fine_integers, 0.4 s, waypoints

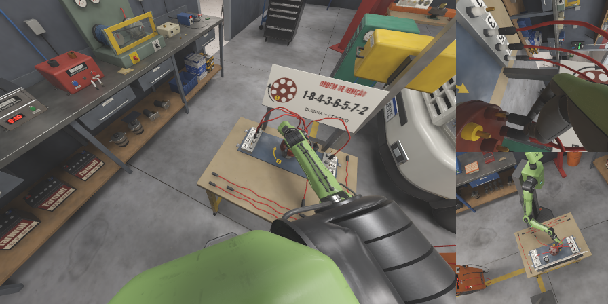R 538 -511 173, 20 -74 -64, 96 27 -1, 0, tips 14 36 124, 16 58 125, 7 44 69, -10 40 61. Base. Head -18 56. Camera 117 -21 800, 53 -17 -83, -31 -95 0
53774,-51062,17323,14265,18866,-6802,0,1386,3609,12380,1586,5787,12505,668,4413,6889,-999,4032,6104,0,0,0,-3154,9769

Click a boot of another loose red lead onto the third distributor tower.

52697,-51797,15299,14189,18991,-6806,0,2097,7732,9949,2530,1717,9859,673,4425,6405,-1001,4162,5646,4,0,5,-3149,9768
